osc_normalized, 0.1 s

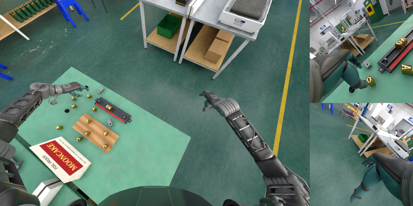R 480 -329 900, 0 0 -100, 100 0 0, 96, tips 15 -12 123, 21 106 124, 4 106 125, -13 107 122. L 562 523 882, 11 -11 -99, -67 73 -16, 28, tips 15 -17 124, 15 -77 126, 6 -43 74, -10 -40 66. Camera 216 0 1564, 36 0 -93, 0 -100 0

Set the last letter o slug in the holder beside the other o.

[0.000, 0.000, 0.000, 0.000, 0.000, 0.000, -1.00, 0.000, 0.000, 0.000, 0.000, 0.000, 0.000, 0.000, 0.000, 0.000, 0.000, 0.000, 0.000, 0.007, 0.006, -0.033, 0.052, 0.042, 0.000, 0.42, 0.000, 0.000, 0.000, 0.000, 0.000, 0.000, 0.000, 0.000, 0.000, 0.000, 0.000, 0.000]
